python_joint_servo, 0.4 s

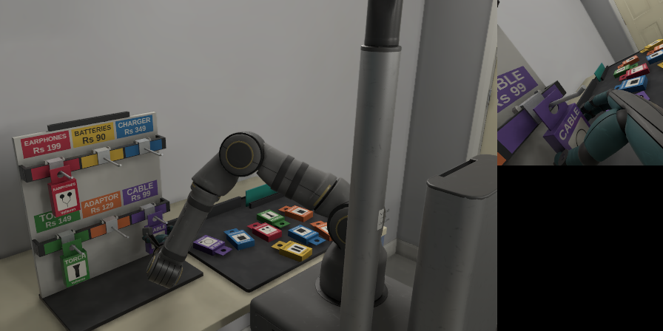R joints -28 57 17 99 72 -86 56, 549 173 106, 98 5 -17, 5 -100 -1, 55, tips 13 4 105, 18 71 105, 4 72 105. Torso joints 580. Base. Camera -415 714 682, 70 -63 -34, -67 -75 0
arm.servo_j([-0.487, 0.995, 0.288, 1.723, 1.251, -1.510, 0.980])
arm.gripper.move(0.055)
arm.move_thumb(0.013, 0.004, 0.105)
arm.move_index(0.018, 0.071, 0.105)
arm.move_middle(0.004, 0.072, 0.105)
torso.move(0.580)
base.move(0.000, 0.000, 0.000)

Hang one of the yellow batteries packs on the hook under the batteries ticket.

arm.gripper.move(0.065)
arm.move_thumb(0.013, 0.000, 0.105)
arm.move_index(0.018, 0.078, 0.105)
arm.move_middle(0.004, 0.078, 0.105)
